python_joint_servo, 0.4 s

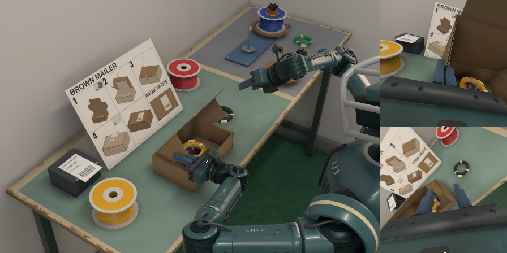R joints 103 42 -72 119 64 -104 103, 493 -170 253, 73 -12 -68, -44 -84 -32, 46. L joints 85 36 -103 117 -9 -82 102, 577 110 117, 100 0 -7, 0 -100 0, 2. Torso joints 253. Base. Camera -46 990 1121, 43 -65 -63, -83 -56 1
right.servo_j([1.804, 0.730, -1.248, 2.069, 1.109, -1.808, 1.794])
right.gripper.move(0.046)
left.servo_j([1.483, 0.631, -1.803, 2.035, -0.155, -1.423, 1.785])
left.gripper.move(0.002)
torso.move(0.253)
base.move(0.000, 0.000, 0.000)

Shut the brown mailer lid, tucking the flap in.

right.servo_j([1.935, 0.627, -1.314, 1.783, 1.257, -1.806, 1.937])
right.gripper.move(0.075)
left.servo_j([1.481, 0.630, -1.804, 2.034, -0.164, -1.426, 1.790])
left.gripper.move(0.000)
